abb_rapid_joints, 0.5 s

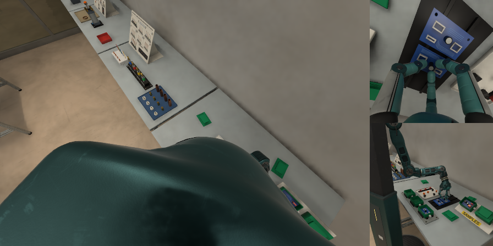R joints 46 7 87 -38 -81 -107, 286 -308 38, 0 0 -100, 45 89 0, 22, tips 0 -19 153, 16 9 152, -17 10 152. Torso joints 836. Base. Camera 86 26 859, 39 19 -90, 43 -90 0
MoveAbsJ [45.9,7.1,86.9,-38.0,-81.0,-107.1], vmax, fine, tool0;
g_MoveTo 21.8;
Set_thumb [0.0,-19.4,152.6];
Set_index [16.3,9.4,152.2];
Set_middle [-16.7,9.6,152.5];
Set_torso [835.5];
Set_base [0.0,0.0,0.0];

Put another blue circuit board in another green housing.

MoveAbsJ [45.8,7.1,87.0,-38.0,-81.0,-107.1], vmax, fine, tool0;
g_MoveTo 10.0;
Set_thumb [0.0,-11.7,152.7];
Set_index [11.3,6.8,152.2];
Set_middle [-10.9,5.9,152.5];
Set_base [0.1,0.0,0.0];
